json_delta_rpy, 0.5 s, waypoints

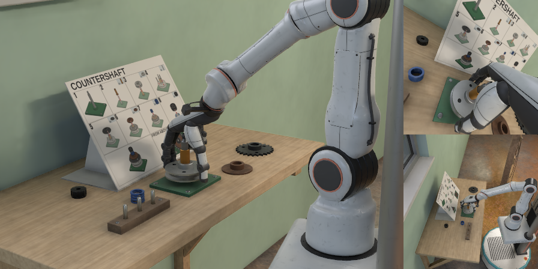R 498 -181 44, 1 1 -100, 87 -50 1, 120, tips 21 -4 177, 34 137 178, 9 137 178, -14 57 93, -31 57 81. Base. Camera -124 1343 652, 34 -89 -30, -94 -35 -2

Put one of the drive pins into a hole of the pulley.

{"arm": {"position": {"x": 0.2, "y": 0.7, "z": 130.1}, "thumb": {"thumb_x": 0.1, "thumb_y": 0.1, "thumb_z": 0.0}, "index": {"index_x": 0.0, "index_y": -0.2, "index_z": 0.0}, "middle": {"middle_x": 0.0, "middle_y": -0.3, "middle_z": 0.0}, "ring": {"ring_x": 0.0, "ring_y": 0.1, "ring_z": 1.5}, "little": {"little_x": 1.0, "little_y": -0.5, "little_z": 2.4}}}
